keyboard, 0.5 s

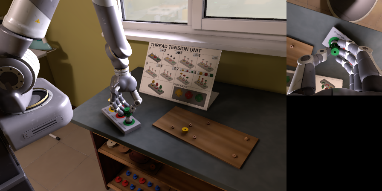R -120 543 804, 0 100 0, -93 0 37, 22, tips 0 -21 175, 30 18 176, 0 23 178, -30 17 176. Camera 1406, -5 51 86, 100 9 0

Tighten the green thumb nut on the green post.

> a1 e62 x16 thumb 0 5 -1 index 0 -5 -2 middle 0 -4 -1 ring 0 -4 -1
